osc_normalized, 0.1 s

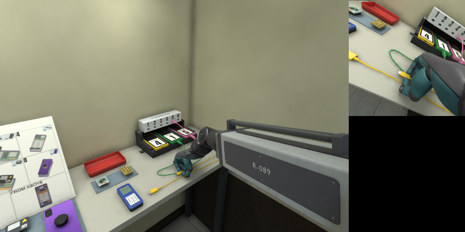R 606 21 754, -9 18 -98, 98 19 -5, 0, tips 18 33 103, 19 59 103, 6 36 87, -9 32 79, -19 32 70. Base. Camera 54 288 1253, 86 -37 -36, -40 -92 -1

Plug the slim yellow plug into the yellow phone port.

[0.000, 0.000, 0.000, 0.000, 0.000, 0.000, 1.00, -0.004, 0.025, -0.002, -0.009, 0.019, 0.005, 0.000, 0.000, 0.000, 0.000, -0.001, -0.006, 0.000, 0.000, 0.000, 0.000, 0.000, 0.000]
